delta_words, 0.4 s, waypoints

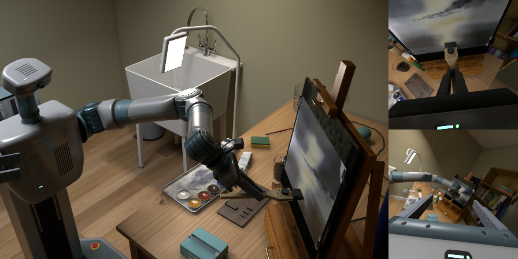R -420 550 696, 91 7 42, 41 -33 -85, 128. L 188 791 857, 68 73 4, 6 0 -100, 13. Base. Camera 1147, 0 54 84, 100 1 0

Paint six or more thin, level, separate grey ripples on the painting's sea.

R right 0 tipaway 0 L away 15 tipaway 0 close 13 B500500500
